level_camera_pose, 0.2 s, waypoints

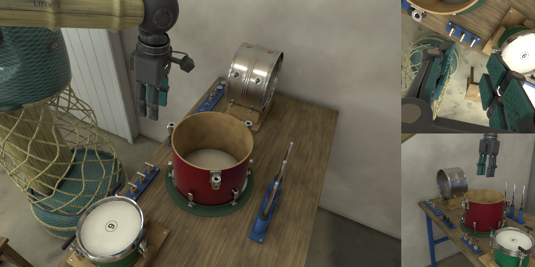R -109 409 512, -13 99 4, -28 1 -96, 44. Base. Camera 1556, 1 70 71, 100 -2 0
R473602378487599504472501404044 B500500500

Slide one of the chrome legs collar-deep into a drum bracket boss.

R500608379480598507466499406044
